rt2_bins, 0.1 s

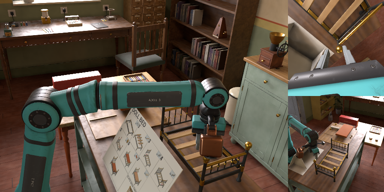R 653 -341 235, 2 -1 -100, 74 -67 2, 41. Base. Camera 13 -867 889, 49 72 -49, 83 -55 3

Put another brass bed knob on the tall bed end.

0 130 146 130 125 125 149 161 128 128 128
